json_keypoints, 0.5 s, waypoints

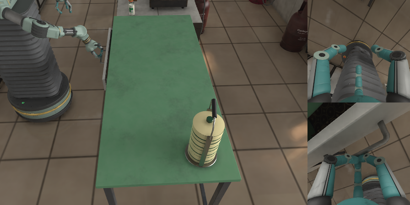R 654 -188 713, 42 0 -91, -79 -49 -37, 0, tips 0 -9 134, 4 1 141, -6 1 141. L 385 184 900, 7 4 -100, 86 -51 5, 70, tips 0 43 147, 37 -22 147, -37 -21 147. Base. Camera 955 -1700 1847, 5 67 -74, 100 -6 1
{"right": {"points": [603.7, -188.3, 822.3, 662.3, -183.5, 717.1, 646.5, -193.4, 709.8], "thumb": [0.0, -8.8, 133.5], "index": [4.3, 1.2, 141.1], "middle": [-5.9, 0.6, 141.2]}, "left": {"points": [375.9, 179.6, 1019.9, 423.3, 161.0, 902.3, 346.5, 207.0, 898.3], "thumb": [0.0, 42.8, 146.8], "index": [37.1, -21.7, 146.7], "middle": [-36.8, -21.5, 146.5]}, "base": [0.0, 0.0, 0.000]}

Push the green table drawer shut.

{"right": {"points": [612.3, -188.6, 821.2, 677.6, -179.7, 719.2, 648.8, -197.8, 705.8], "thumb": [0.0, -1.0, 133.7], "index": [-20.3, -14.0, 120.2], "middle": [19.6, -13.6, 120.3]}, "left": {"points": [377.0, 179.6, 1019.4, 424.2, 161.0, 901.7, 347.4, 207.1, 897.8], "thumb": [0.0, 42.9, 146.8], "index": [36.8, -21.9, 146.6], "middle": [-36.9, -21.7, 146.5]}, "base": [-0.1, 0.0, 0.000]}
